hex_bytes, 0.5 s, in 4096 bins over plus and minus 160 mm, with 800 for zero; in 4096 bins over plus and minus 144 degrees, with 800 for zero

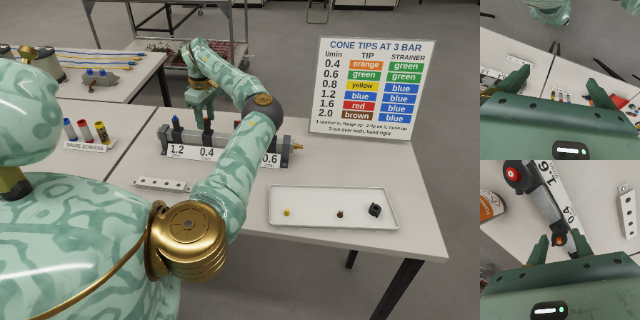R -126 548 806, -1 100 -1, -47 -1 -88, 47. L -482 303 513, 0 100 1, -100 0 5, 110. Base. Camera 674, -2 66 75, 100 4 0

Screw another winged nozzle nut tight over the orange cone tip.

7FC7F57FE7FF80647A923800800800800800800000800800800
